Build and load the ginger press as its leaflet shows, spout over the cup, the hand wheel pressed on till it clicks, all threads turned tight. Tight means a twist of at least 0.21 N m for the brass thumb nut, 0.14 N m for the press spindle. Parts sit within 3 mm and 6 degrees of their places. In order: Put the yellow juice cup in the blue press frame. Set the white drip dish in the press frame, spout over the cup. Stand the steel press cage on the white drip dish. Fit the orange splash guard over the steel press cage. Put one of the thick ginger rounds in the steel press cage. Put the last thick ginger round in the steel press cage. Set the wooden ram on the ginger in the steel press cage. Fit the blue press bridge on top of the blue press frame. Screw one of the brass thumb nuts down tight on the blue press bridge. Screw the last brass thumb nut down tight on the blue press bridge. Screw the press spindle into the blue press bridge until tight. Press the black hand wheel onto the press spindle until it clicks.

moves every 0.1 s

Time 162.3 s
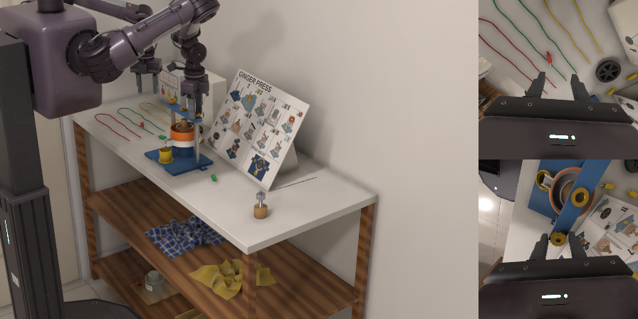C527 R463719767500600500530500595039e470609702 L412729851500600500599500483048e347630832

R499499499500446500462
R499499498500467501500
R500499498500488500500
hold
hold
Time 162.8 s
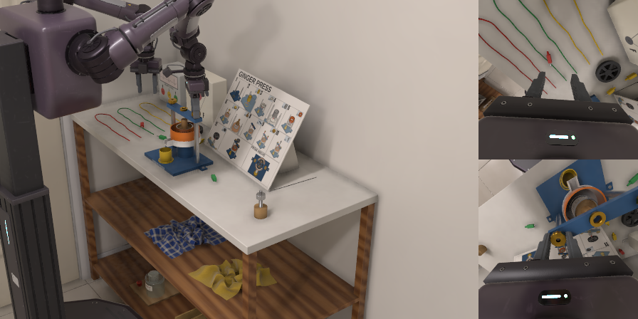C527 R462718767500600500478500598029e467606704 L412729851500600500599500483048e347630832

hold
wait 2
R500499499500524500500
R500499499500547500500
R500500499501555500500
R500500499501555500500
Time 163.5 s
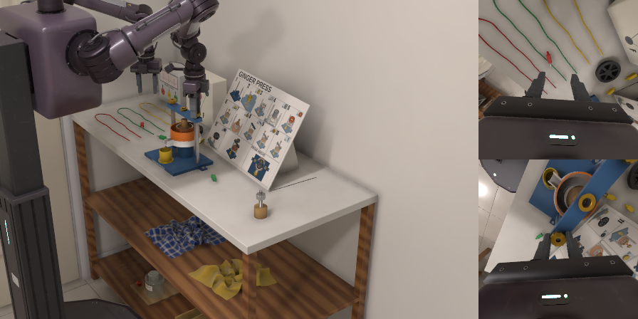C527 R462718767500600500534500594029e470610702 L412729851500600500599500483048e347630832

R500500498501555500500
R500500498500556500500e507513498
R500500498500556500500
R500500498500555500500
R500500498500555500500
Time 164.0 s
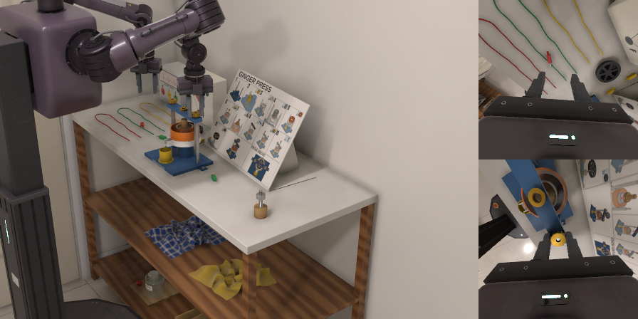C527 R463718767500600500599500517029e474618700 L412729851500600500599500483048e347629832

R500500498500556500500
R500500498500556500500e503512500
R499500498500555500500
R499500498500555500500e500503502
R499500498500556500500
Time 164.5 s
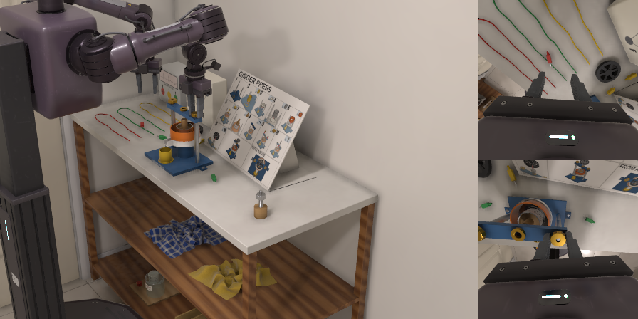C527 R463719767500600500563500422029e476623698 L412729851500600500599500483048e347629832

R499500498500556500500e499501503
R499500498500555500500e498499504
R499500498500555500500e498499504
R499500499500555500500e499502504
R499500499500556500500e499502504
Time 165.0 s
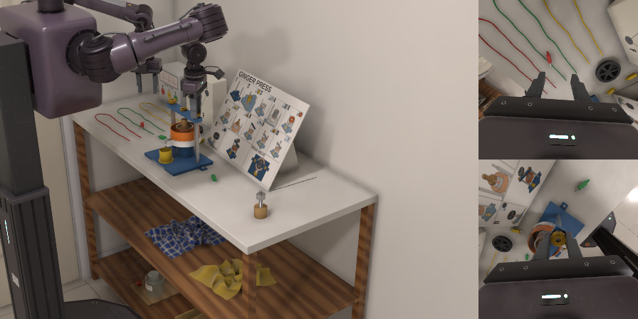C527 R463719767500600500463500407029e476623698 L412729851500600500599500483048e347629832

R499500499500556500500e499501503
R499500499500556500500e499501503
R499500499500556500500e499501503
R499500499500556500500
R499500499500552500500e499501503
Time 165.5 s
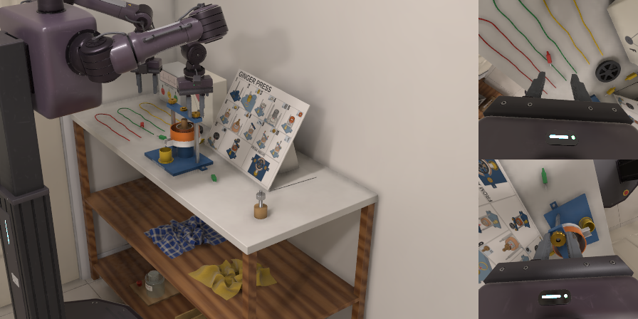C527 R463719767500600500401500485030e477624699 L412729851500600500599500483048e347630832

R500500499500536500500
R500499499500517500500
hold
R499499498501502500500
hold
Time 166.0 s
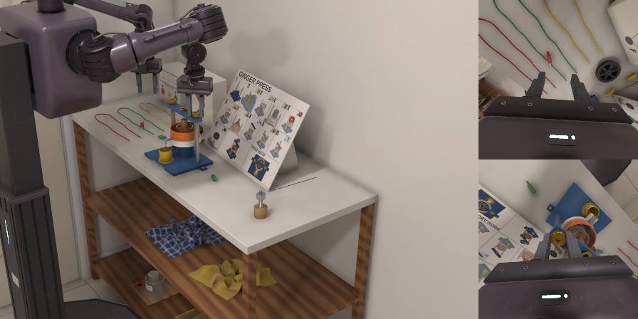C527 R463719767500600500402500519029e476623699 L412729851500600500599500483048e347629832

hold
R499499498500515500500
R499499498500527500500e500505503
R499499499500521501500
hold
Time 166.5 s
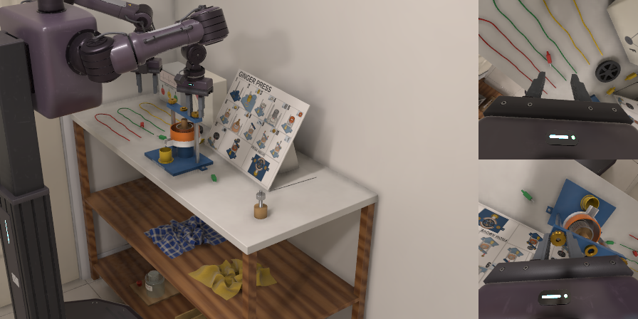C527 R463719767500600500409500542029e477625698 L412729851500600500599500483048e347629832

hold
R500500498500512500500e499500502
R500500498500523500500e498496503
R500500499500526500500
R500499499500524500500
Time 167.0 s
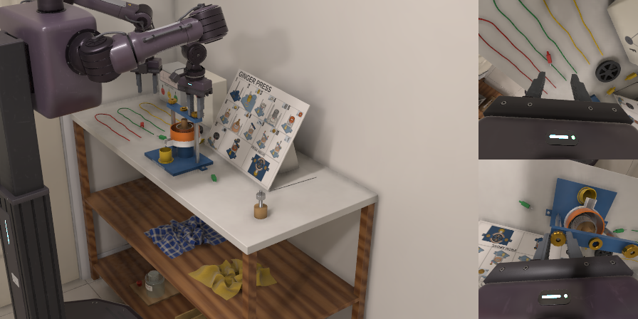C527 R463719767500600500424500565029e477624699 L412729851500600500599500483048e347629832

R500499498500515500500
hold
hold
R499499498500502500510
hold
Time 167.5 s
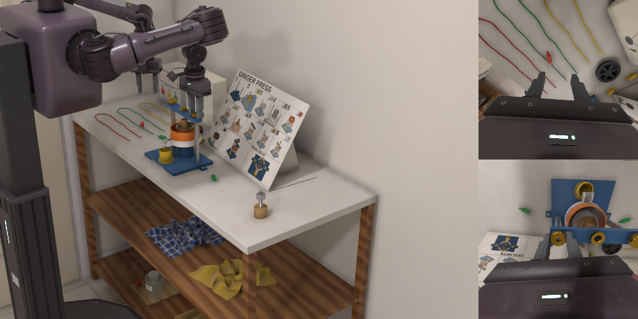C527 R463719767500600500433500574029e477625698 L412729851500600500599500483048e347629832

hold
hold
hold
R500500499
R500498499
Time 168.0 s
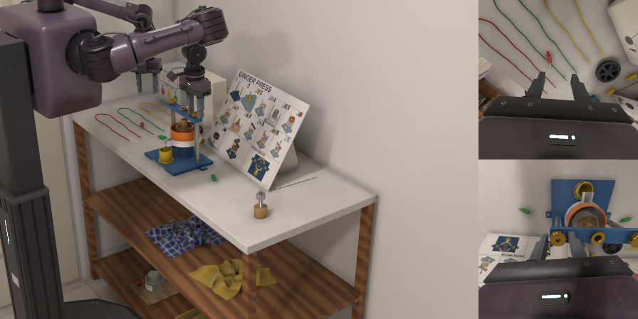C527 R462719767500600499434500575039e477625698 L412729851500600500599500483048e347629832

R501487498501499500500e498491499
R503477494501496500508
R510480481500485500500
R518489468500474500500
R525500459500467500500
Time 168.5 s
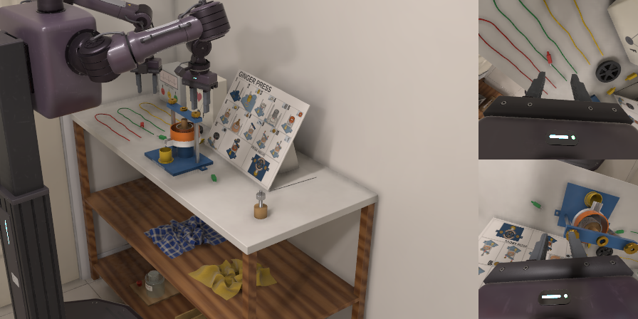C527 R468711758500600500415500553044e478619689 L412729851500600500599500483048e347629832

R529508454500463500500e506497461
R529512453500461500500e504499461
R528513455500461500500e502501462
R528514455500462500500e500503464
R528515455500463499500e499506465
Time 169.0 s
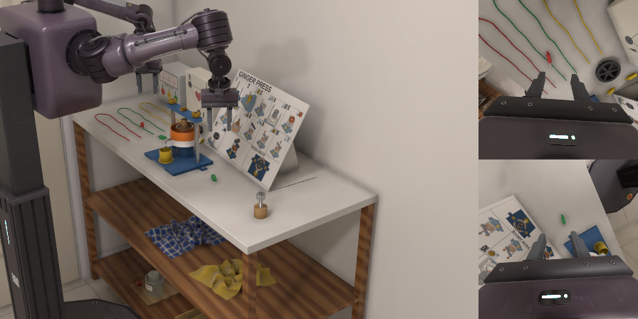C527 R485718733499600500401499484047e480619666 L412729851500600500599500483048e347630832

R527515456500463499500e499514465
R528516455500463500500e497516465
R528517455500464500500e496520469
R528517456500465499500e494520469
R527517456500465499500e493520474
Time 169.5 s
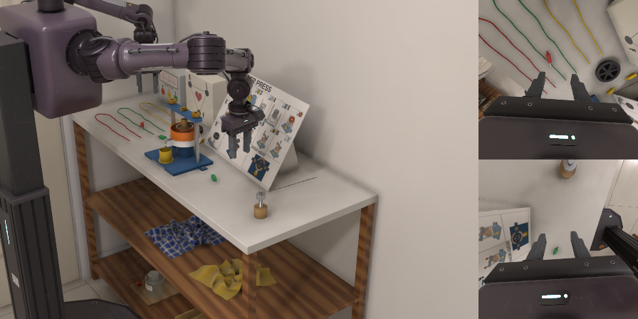C527 R500728708500600500434500425047e477628645 L412729851500600500599500483048e347629832

R527517456500464499500e492520476
R527517456500464499500e492516480
R526516457499466500500e494512486
R522514463499470500500
R517511471500476499500
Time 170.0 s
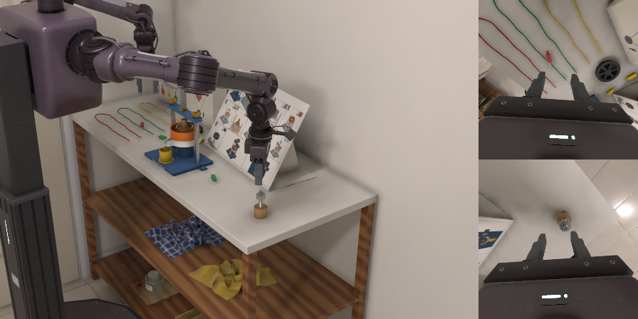C527 R514737686499600500489500401047e472636634 L413729851500600500599500483048e347629832

R509505485500487499500
hold
R499498500500499500500
hold
R498499500
hold
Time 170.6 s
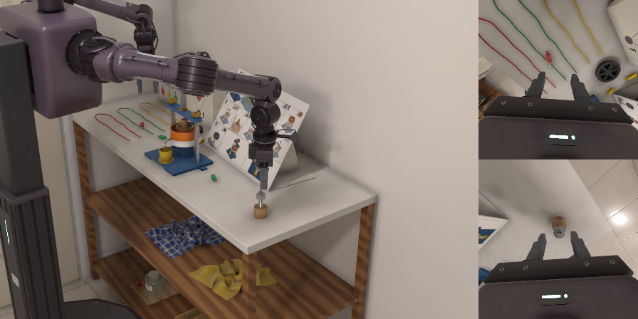C527 R516738683499600500497500400047e472637633 L412729851500600500599500483048e347629832

R498501500
R495511499500500499500
R492521499e501510502 Le503501500
R494524499500501499500
R497522499
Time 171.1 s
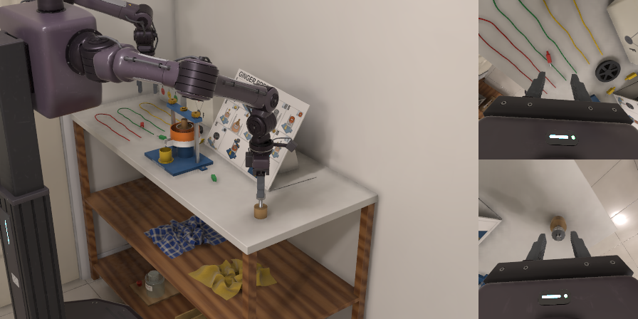C527 R514746683500600500496500400047e472640633 L412729851500600500599500483048e347629832

R499512500
hold
hold
R499498500500500500460
R499499500500500500460
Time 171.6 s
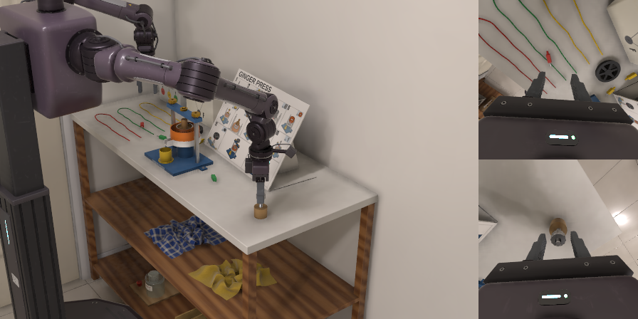C527 R514749683500600500496500400047e473641634 L412729851500600500599500483048e347629832

R499499500500500500460
hold
hold
R499499500500500500469
hold
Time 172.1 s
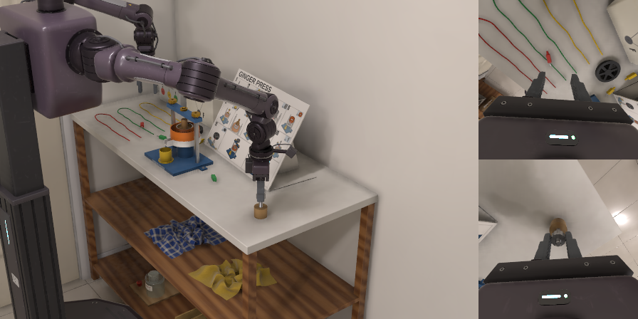C527 R514749683500600500496500400027e473641634 L412729851500600500599500483048e347629832

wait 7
R498499501
hold
hold
hold
R498485500
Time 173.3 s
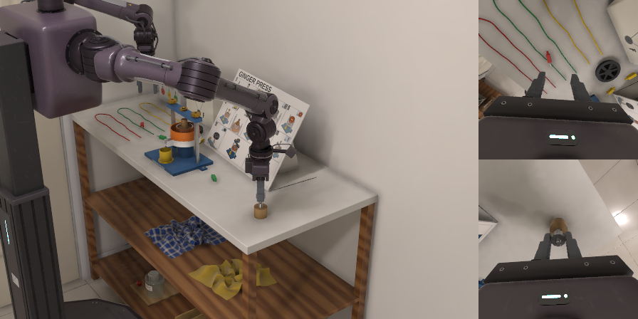C527 R514749683500600499496499400027e473641634 L413729851500600500599500483048e347629832

R498472501501499500500
R496469504500496500500
R494472511500490500500
R490473525500478500500
R485475537500466500500
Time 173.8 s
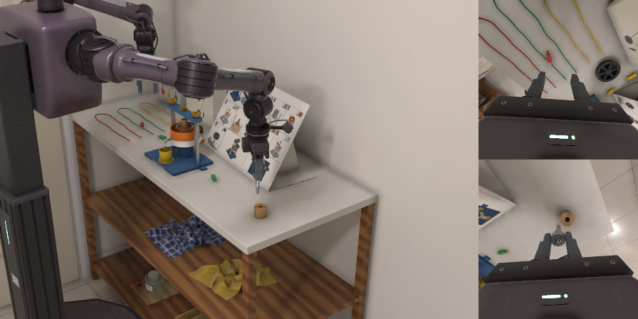C527 R512735689500600501514500401027e472638632 L412729851500600500599500483048e347629832

R482477544499460500500e514488526
R481478546499459500500e515485532
R480478545500459500500
R479478543500459500500
R478477542500460500500
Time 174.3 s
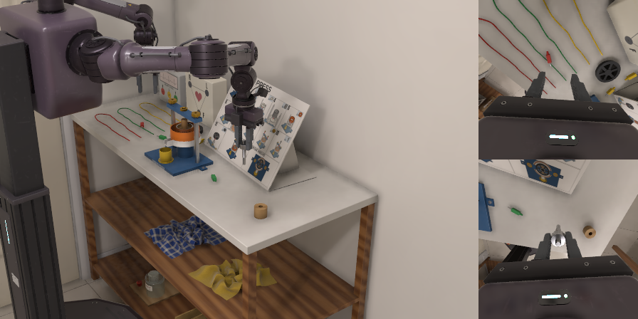C527 R501722716501600500584499446027e478631647 L412729851500600500599500483048e347630832

R477476542500461500500e507479537
R475476541500462500500e504474538
R474475540500462500500e502478537
R473474539500463500500e500481536
R473474538500464501500e495474539
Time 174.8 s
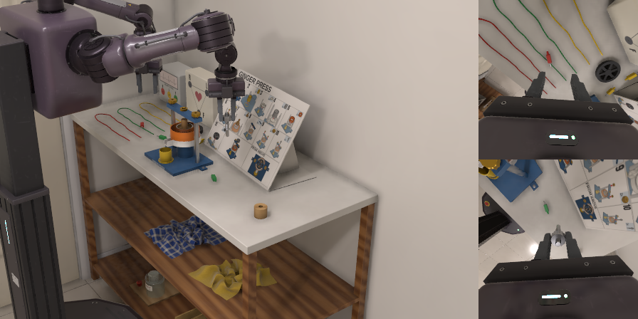C527 R487708739501600500599499516027e480620666 L412729851500600500599500483048e347630832

R472476538500463501500e491472540
R471477537500463500500e490478539
R470478537500464500500e489483538
R469479537500463500500e487485539
R468481537500463500500e484485539
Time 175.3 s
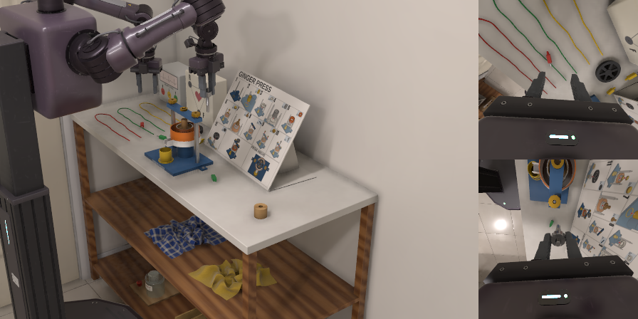C527 R471696760501600499564500577027e474607686 L412729851500600500599500483048e347630832

R467483537500463500500e481486539
R466485537500462500500e478488539
R466490536500463500500e477492538
R469501532500467501500e479497535
R476511525501473501500
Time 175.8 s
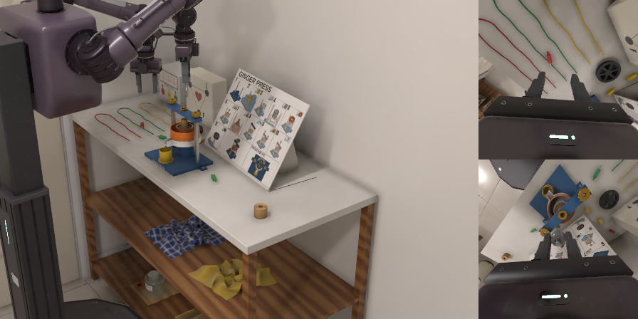C527 R454693780500600499502501600027e463601706 L412729852500600500599500483048e347630832

R486518514501483500500
R494519505500493500500
R498511500
R500502498501500500500
hold
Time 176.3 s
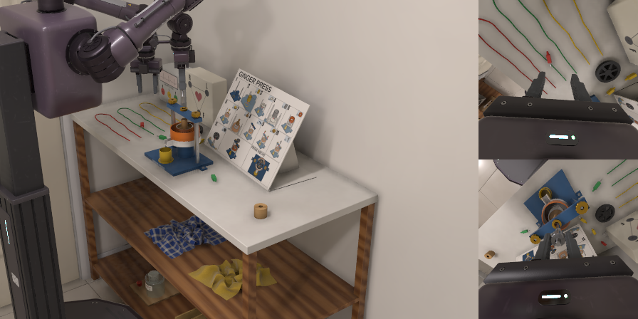C527 R451699783500600500491500600027e461604712 L412729851500600500599500483048e347630832

hold
hold
hold
R500500498
hold
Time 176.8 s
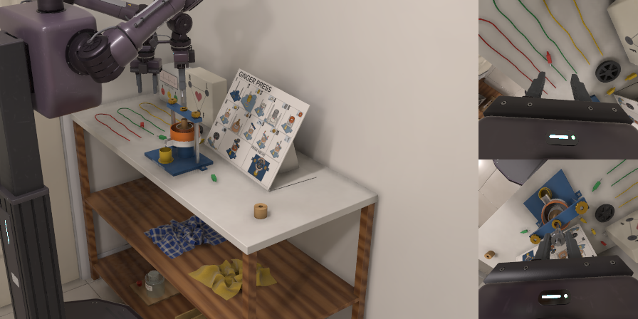C527 R451699783501600500491500600027e461604712 L412729852500600500599500483048e347630832

R500500497
R501500496
hold
hold
hold
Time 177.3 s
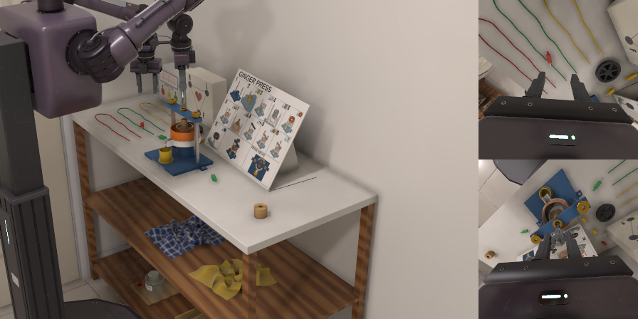C527 R451700783501600500491500600027e461604711 L412729851500600500599500483048e347630832

R499505498
R500510497
R500511497
R500509497
R500511498
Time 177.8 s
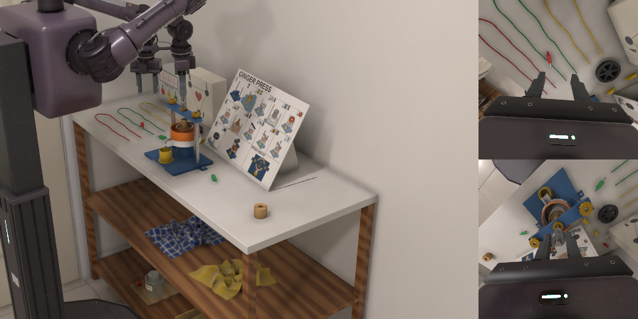C527 R451705782501600500491500600027e462607712 L412729851500600500599500483048e347630832

R500513498
R499514498
R499514498500504500500
R500509499500523500500
R500503499500544500500
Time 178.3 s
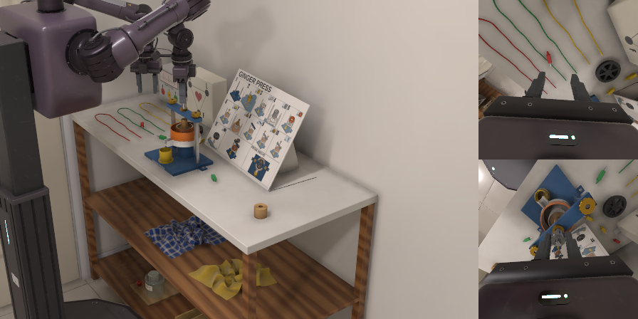C527 R452711782501600500515500599027e464611714 L412729851500600500599500483048e347630832

R499502498501554500500
R499502499501556500500
R499502499500556500500
R499502499501556500500e501507502
R500502499501556500500e498500502
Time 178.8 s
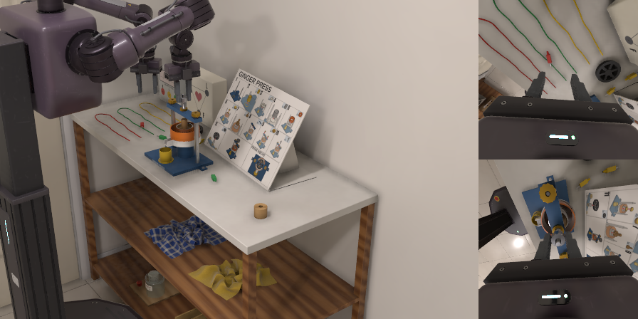C527 R452711782500600499593500536027e467618714 L412729851500600500599500483048e347630832

R500502499500557500500e499502502
R500502499500557500500e500503502
R500502499500556499500e500503502
R500502499500556499500e499501502
R500502498500556499500e499502502
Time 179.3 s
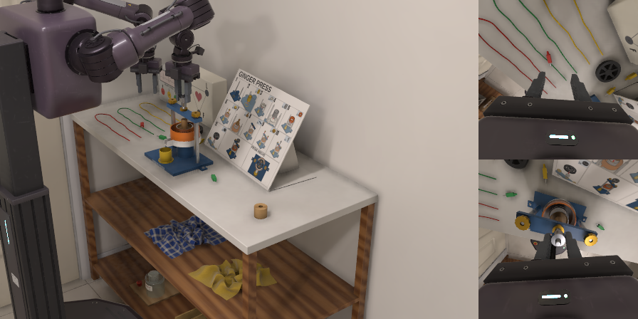C527 R451711782499600499577500436027e466618714 L412729851500600500599500483048e347630832

R500502498500556499500e499502502
R500502498500556499500e500503502
R500502498500556499500e500503502
R500502498500557499500e499501502
R500502498500557500500e499503503
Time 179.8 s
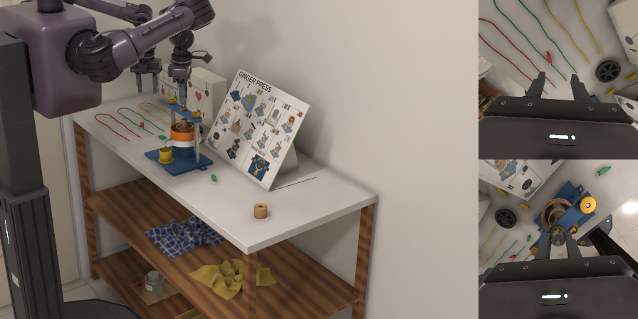C527 R451711782499600500481500402027e467618713 L412729851500600500599500483048e347630832

R500502498500556500500e498501503
R500502498500556500500
R500502498500556500500e499503503
R500502498500557500500e498501504
R499502498500556500500e498500503
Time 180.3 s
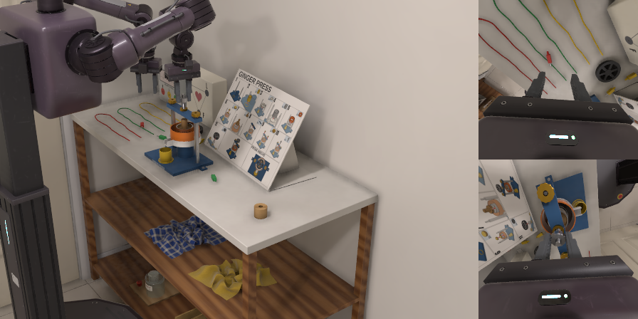C527 R451712782500600501409500458027e467618713 L412729851500600500599500483048e347630832

R499502498500556500500e498502504
R499502498500556500500e499503503
R499502498500556500500
R499502498500553500500
R499502498500533500500e501509503
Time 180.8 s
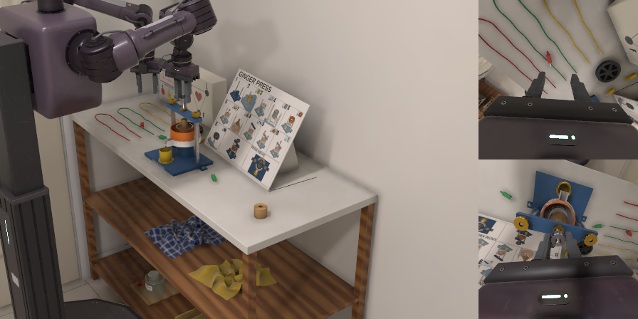C527 R452712782500600501422500562027e468621713 L412729851500600500599500483048e347630832

R499502498500512500500
hold
hold
R499502498500500500510
hold
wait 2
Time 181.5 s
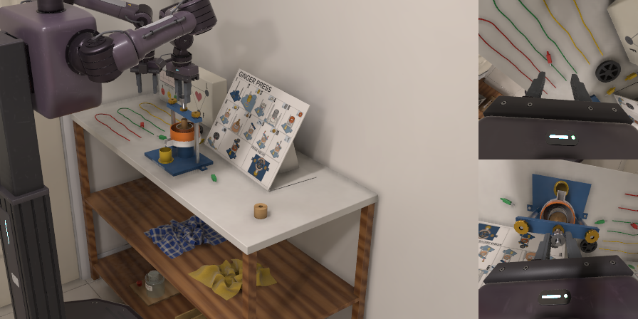C527 R452712782500600500425500566031e468621713 L412729851500600500599500483048e347630832

hold
hold
R500499498500496500500
R500498498500476500500
R500498498500456500500
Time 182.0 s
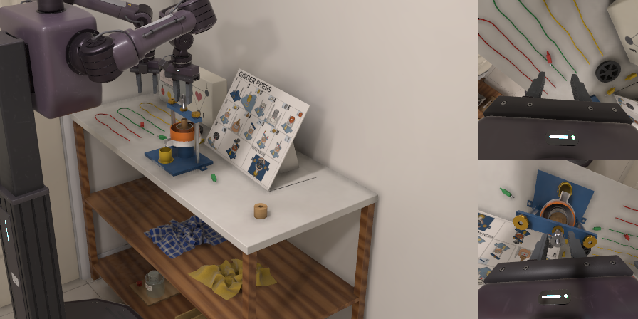C527 R451712782500600500415500553037e468621713 L412729851500600500599500483048e347630832

R500499498500447500500e493487503
R499499498500446500500
R499499498500445500500e491486504
R499499499500445501500
R500499499500445500500
